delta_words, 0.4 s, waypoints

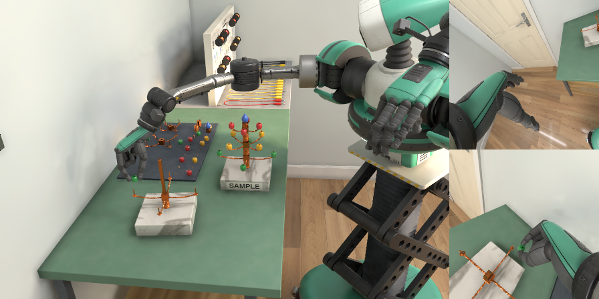R -282 583 962, 6 97 -25, -98 0 -20, 4, tips 14 34 124, 16 61 125, 6 45 63, -10 42 56, -22 42 51. L 291 350 673, 0 100 0, 86 0 51, 96, tips 15 12 123, 21 -106 124, 4 -106 125, -13 -107 122, -28 -104 102. Base. Camera 1537, -3 47 88, 100 6 0

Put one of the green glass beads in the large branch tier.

R left 5 down 6 near 6 cw 1 tipleft 1 close 4t502510497i501490497m500500500r500500500l500500500 L right 0 tipaway 0 B500500500
